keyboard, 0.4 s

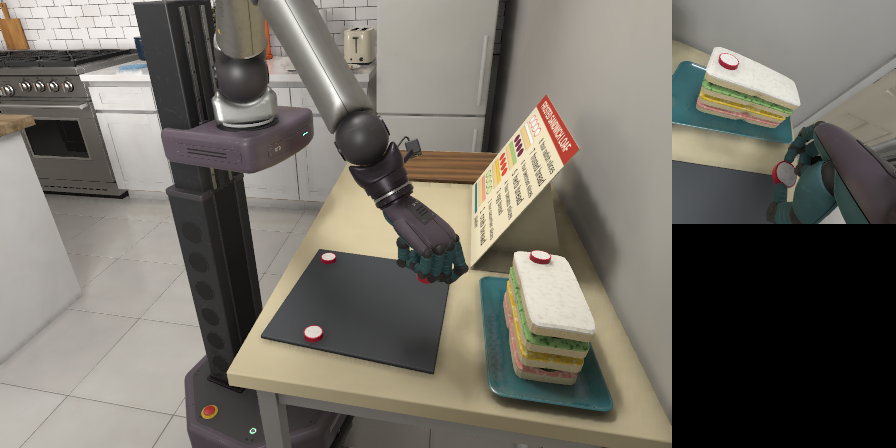R 126 402 559, 0 100 0, 77 1 -63, 16, tips 17 24 106, 17 66 108, 6 43 72, -9 40 64, -22 39 58. Base. Camera 522, -2 47 88, 100 4 0

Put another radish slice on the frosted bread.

> d89 r25 w4 q16 x1
